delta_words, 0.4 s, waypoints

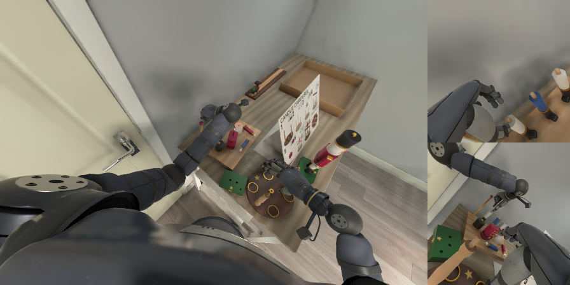R 227 537 193, -19 87 45, -54 -47 70, 96, tips 15 -12 123, 21 106 124, 4 106 125, -13 107 122, -28 104 102. L -15 535 497, -13 98 17, 62 22 -75, 38, tips 15 -20 125, 24 -73 125, 6 -74 126, -10 -40 66, -22 -39 59. Base. Head 17 56. Camera 697, 0 83 56, 100 0 0

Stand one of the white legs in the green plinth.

R right 1 down 4 near 4 ccw 1 tipright 4 L left 1 down 83 near 1 tipnear 1t500500500i500500500m500500500r500500501l500501500 B500500500
